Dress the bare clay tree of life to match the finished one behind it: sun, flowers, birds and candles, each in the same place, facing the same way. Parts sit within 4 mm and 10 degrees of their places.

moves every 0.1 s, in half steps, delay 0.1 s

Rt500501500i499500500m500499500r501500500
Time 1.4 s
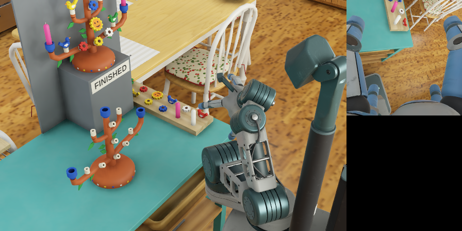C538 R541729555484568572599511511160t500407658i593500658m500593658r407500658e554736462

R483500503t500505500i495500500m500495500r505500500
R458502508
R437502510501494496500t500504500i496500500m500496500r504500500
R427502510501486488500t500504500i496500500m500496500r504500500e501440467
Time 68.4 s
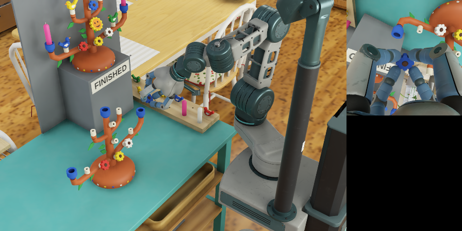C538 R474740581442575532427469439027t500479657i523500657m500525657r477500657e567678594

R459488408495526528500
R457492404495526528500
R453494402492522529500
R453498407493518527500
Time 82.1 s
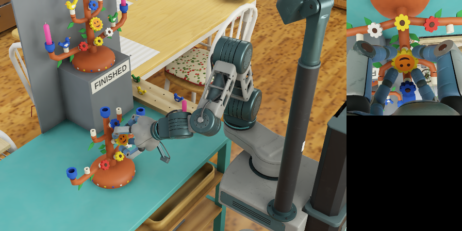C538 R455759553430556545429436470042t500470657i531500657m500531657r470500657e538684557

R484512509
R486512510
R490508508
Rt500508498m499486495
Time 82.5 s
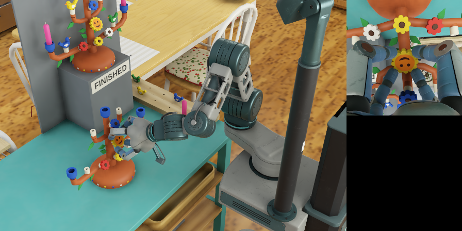C538 R451762555430556545429436470042t500470657i531500657m500531657r470500657e536685557

Rm499486495
Rm499486495
Rt500506498i491500497m499490497r508500497
Rt500502499i497500499m500497499r503500499
Rt500499500i501500500m500501500r499500500
Rt500497500i503500500m500503500r497500500
Rt500495500i505500500m500505500r495500500
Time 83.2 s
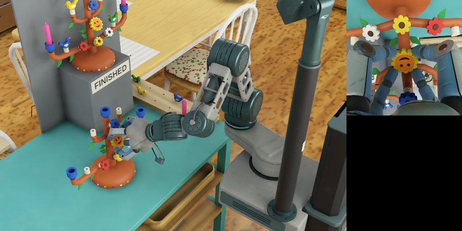C538 R451762555430556544429436470045t500469658i533500657m500533658r469500657e536685557

Rt500490500i509500500m500509500r490500500
Rt500492500m500506500r493500501
Rt500496499i503500500r495500500
R501498498
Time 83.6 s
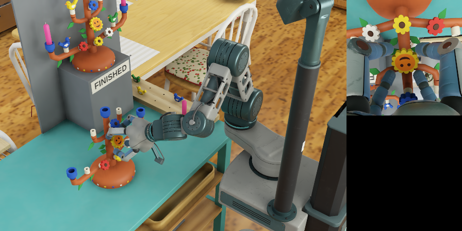C538 R451762555430556545429436470061t500460658i541500657m500540658r461500657e536685557

R511490491t500501500
R526480484499500497500
R547466481501496491500
R561456489504490483500
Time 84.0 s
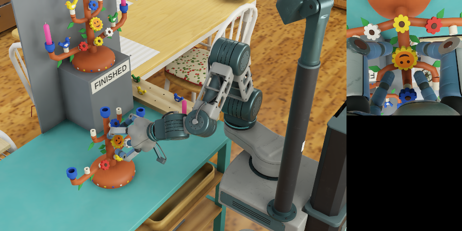C538 R455759553431557544429437470061t500460658i540500657m500540658r460500657e540683559

R570452519507484476500
R568456552506482470500
R561464576504480469500
R552474587504478469500
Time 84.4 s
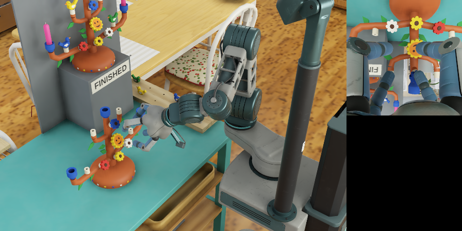C538 R469750558437567538423451458061t500460658i540500657m500540658r460500657e552678578

R544484588504476469500
R536490588504476469500
R530496586504476469500
R529500585503474471500
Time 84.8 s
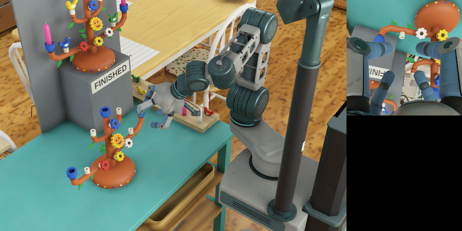C538 R479747577447579530423470443061t500460658i540500657m500540658r460500657e567678594

R527504584502472472500
R527506584501472474500
R525508583500470476500
R522510584501470477500
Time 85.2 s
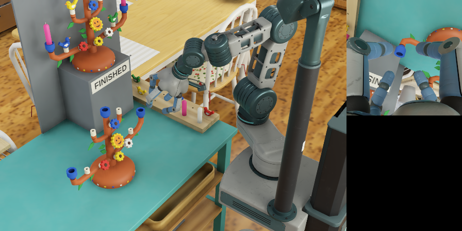C538 R484749594459588522432486428061t500460658i540500657m500540658r460500657e580679593

R522514584501468477500
R520518584502468480500
R519522586502468480500
R520524587502468480500
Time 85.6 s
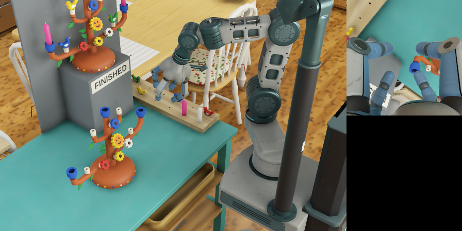C538 R489752612470594514450497413061t500460658i540500657m500540658r460500657e578678590

R520528587503468482500
R519532589503466482500
R518538590503466482500
R516544593503466482500
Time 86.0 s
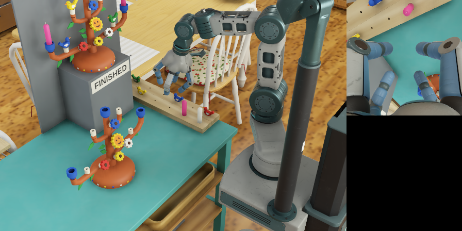C538 R494758631481598509473504404061t500460658i540500657m500540658r460500657e568678596

R517552595501466484500
R517558592502468487500
R514568582501470488500
R511574568501474488500e461536556
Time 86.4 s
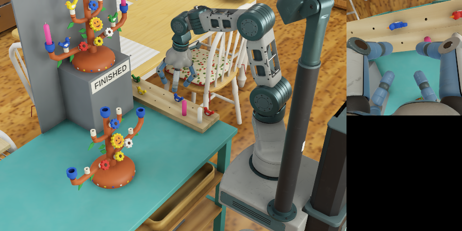C538 R498770650490599505498505400061t500460658i540500657m500540658r460500657e558683607

R505566545500482493500e470532543
R502550521501488496500
R499526504
R498510499
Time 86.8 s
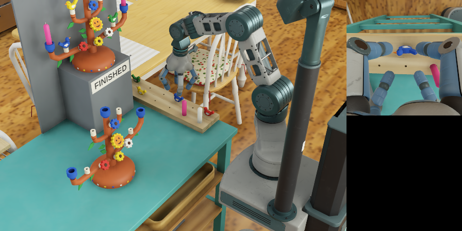C538 R499783658495600503512504401061t500460658i540500657m500540658r460500657e553688614

R500500500
hold
hold
hold
Rt500505500i490500500m500494500r510500501
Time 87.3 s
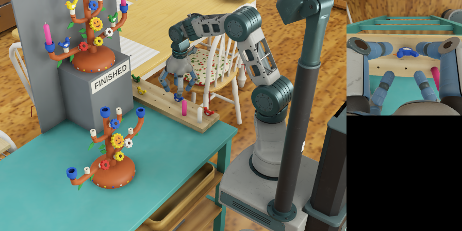C538 R499783658495600504511504401061t500460658i540500657m500540658r460500657e553688614

hold
Rt500505500i495500500m500494500r504500500
Rt500505500i496500500m500494500r504500500
Rt500502499i498500499m500497499r504500499
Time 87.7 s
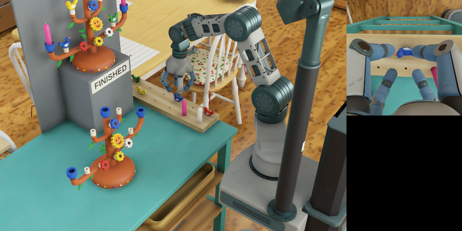C538 R499783658495600504511504401048t500466658i532500657m500534658r467500658e553688614

Rt500505498i492500497m500492497r510500497
Rt500502499i497500499m500497499r503500499
Rt500505499i493500498m500492498r506500498
Rt500507498i490500496m500489496r509500496
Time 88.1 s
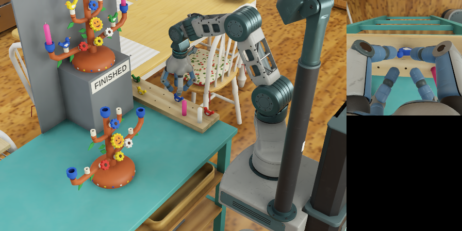C538 R499783658495600504511504401038t500470656i527500656m500528656r474500656e553688614

Rt500500501i503500501m500502501r496500501
Rt500497502i506500503
Rr492500503
hold
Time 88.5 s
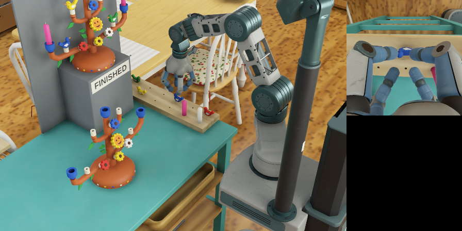C538 R499783658495600504511504401039t500471657i528500657m500528657r471500657e553688614

hold
R500518500i501500500
R501536498
R501546498
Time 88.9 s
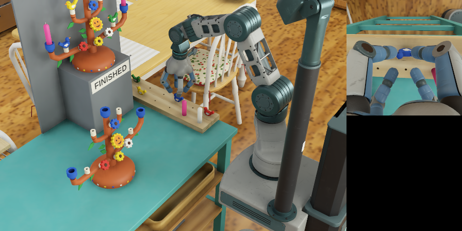C538 R499787658495600504511504401040t500470658i530500658m500529657r471500657e552689615

R501544498
R500532500
R500522500
hold
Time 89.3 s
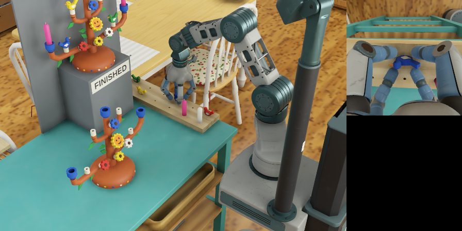C538 R499794658495600504511504401040t500470658i530500657m500529657r471500657e550691617

hold
R500500500
hold
Rt500505500i495500500m500496501r504500501
hold
Rt500505500i495500500m500496500r505500500
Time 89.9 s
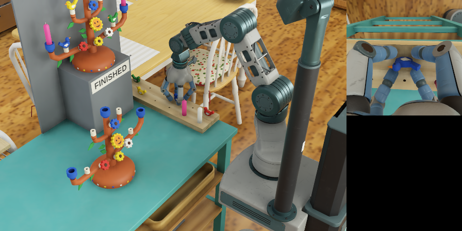C538 R499794658495600504511504401037t500472658i528500658m500528657r472500658e550691617

Rt500505500i495500500m500494500r506500500
Rt500505500i495500500m500494500r506500500
Rt500505500i495500500r505500500
Rt500506500i495500500m500495500
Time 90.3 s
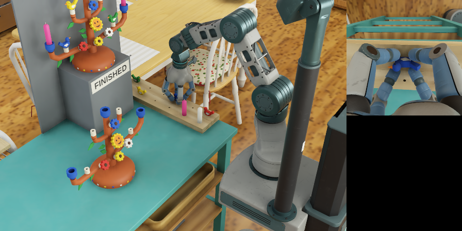C538 R499794658495600504511504401025t500478658i522500658m500522658r478500658e550691617

Rt500502498i497500498m500496498r504500498
Rt500506496i491500495m500491495r510500495
Rt500509495i486500493m500485492r516500492
R500498500t500510495i485500492m500484492r516500492
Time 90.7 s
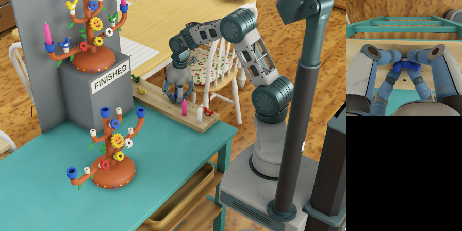C538 R499794658495600504511504401021t500480657i520500657m500520657r480500657e550691617

R500484500t500509496i486500493m500485493
R500468500m500486493
R500458490500502500500
R499452477500504500500
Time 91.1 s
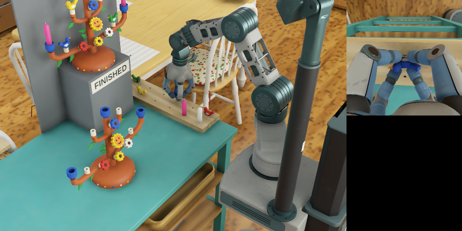C538 R499789658495600504511505401020t500481657i520500657m500520657r480500657e551689615

R495442451497510501500
R490430430495516504500
R486426418495520507500
R484428414494522508500
